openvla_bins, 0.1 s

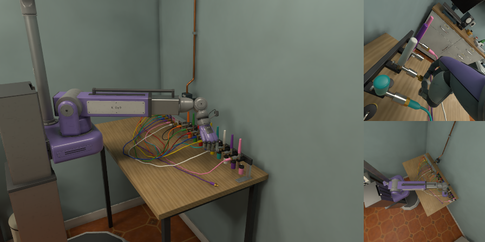R 141 148 1382, -2 88 47, 40 44 -80, 0, tips 17 38 104, 19 57 103, 7 32 71, -8 28 65, -17 31 57. Base. Camera 742, 0 -93 -36

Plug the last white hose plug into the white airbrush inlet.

128 128 128 128 128 128 0 128 128 128 128 128 128 128 128 128 128 128 128 128 128 128 128 128 128
